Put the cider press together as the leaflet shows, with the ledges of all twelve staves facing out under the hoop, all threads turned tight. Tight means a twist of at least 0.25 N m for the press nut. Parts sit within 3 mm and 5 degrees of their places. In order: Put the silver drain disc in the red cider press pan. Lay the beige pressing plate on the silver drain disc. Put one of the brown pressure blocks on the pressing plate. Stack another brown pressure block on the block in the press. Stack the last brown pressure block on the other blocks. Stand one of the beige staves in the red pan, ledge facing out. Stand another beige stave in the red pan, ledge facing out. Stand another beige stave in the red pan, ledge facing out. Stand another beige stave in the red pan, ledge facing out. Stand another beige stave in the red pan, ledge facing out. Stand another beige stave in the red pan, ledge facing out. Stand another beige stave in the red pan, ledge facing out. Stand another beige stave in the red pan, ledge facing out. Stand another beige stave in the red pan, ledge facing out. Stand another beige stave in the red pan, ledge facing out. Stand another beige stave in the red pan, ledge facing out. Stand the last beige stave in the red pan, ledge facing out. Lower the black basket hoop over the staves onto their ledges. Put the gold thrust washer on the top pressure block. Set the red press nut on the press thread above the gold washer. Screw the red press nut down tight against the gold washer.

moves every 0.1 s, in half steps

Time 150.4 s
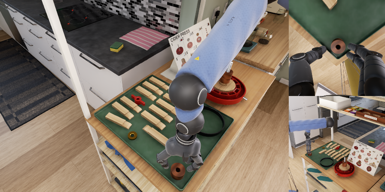C543 R528663329499600500600500503064t500456676i515542678m485542678e589531405

R502516494500500498500
R500524496e500518500
R498530498e502518502
R498530498
R500524496
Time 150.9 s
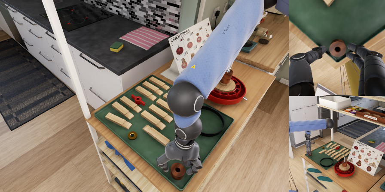C543 R529670329500600500600500503064t500456676i515542678m485542678e588535404

R500516496
R500506498
hold
Rt500502500i500498500m500497500
Rt500505500i500495500m500495500
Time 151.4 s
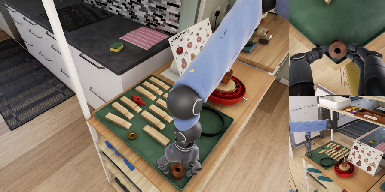C543 R529672329500600500600500503063t500456676i515542678m485542678e588537404

Rm500495500
Rt500505500i500495500m500495500
Rt500505500i500495500m500495500
Rt500505500i500495500m500495500
Rt500505500i500495500m500495500
Rt500501500i500499500m500498500
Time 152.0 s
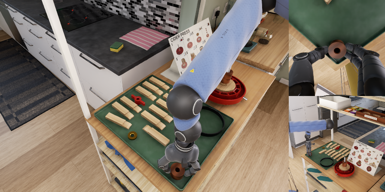C543 R529672329500600500600500503046t500465677i515533678m485534678e588537404

Rt500506499i500495499m500495499
Rt500512497i500491498m500490498
Rt500516496i500489497m500488497
hold
Rt500516496i500488497m500487497
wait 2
R500474498t500515496
R504450504
R521436531
